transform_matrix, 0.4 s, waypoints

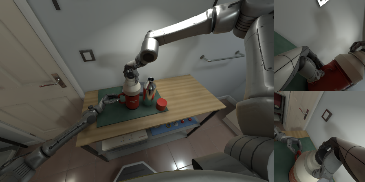R 602 -73 1128, 0 0 -100, 82 57 0, 63, tips 12 12 134, 26 92 135, 7 91 136, -11 84 132. L 602 37 964, 1 -100 0, -100 -1 0, 8, tips 16 -36 134, 22 -60 135, 6 -61 135, -11 -60 131. Base. Head -11 46. Camera 135 -16 1499, 68 -14 -72, -19 -98 0
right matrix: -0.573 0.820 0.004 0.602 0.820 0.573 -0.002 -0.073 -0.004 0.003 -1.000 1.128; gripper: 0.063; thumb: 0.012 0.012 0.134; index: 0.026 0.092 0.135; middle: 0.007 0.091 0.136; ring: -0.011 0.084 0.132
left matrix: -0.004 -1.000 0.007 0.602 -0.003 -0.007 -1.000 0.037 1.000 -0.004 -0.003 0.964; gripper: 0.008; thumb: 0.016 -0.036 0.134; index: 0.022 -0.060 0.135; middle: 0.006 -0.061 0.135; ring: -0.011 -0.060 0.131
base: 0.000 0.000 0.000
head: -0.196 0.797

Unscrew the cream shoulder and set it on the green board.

right matrix: -0.388 0.922 -0.004 0.601 0.922 0.388 -0.001 -0.073 0.001 -0.004 -1.000 1.127; gripper: 0.067; thumb: 0.012 0.010 0.134; index: 0.026 0.095 0.135; middle: 0.007 0.094 0.135; ring: -0.011 0.088 0.132
left matrix: 0.001 -1.000 0.007 0.602 -0.001 -0.007 -1.000 0.037 1.000 0.001 -0.001 0.964; gripper: 0.000; thumb: 0.017 -0.078 0.113; index: 0.021 -0.039 0.125; middle: 0.006 -0.048 0.129; ring: -0.011 -0.055 0.129
head: -0.195 0.796
